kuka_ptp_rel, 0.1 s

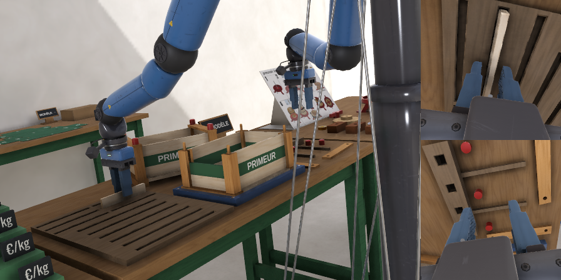R joints 33 8 97 0 -106 55, 418 -439 149, 0 0 -100, -100 -2 0, 46. L joints 1 31 41 0 -72 -90, 590 221 26, 0 0 -100, -100 -1 0, 25. Torso joints 825. Base. Camera -489 939 383, 69 -70 -19, -72 -68 -13

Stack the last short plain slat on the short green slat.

L: PTP_REL {A1 0.02, A2 0.39, A3 -1.14, A4 0.00, A5 0.74, A6 -0.02}
L: GRIP(19.2)
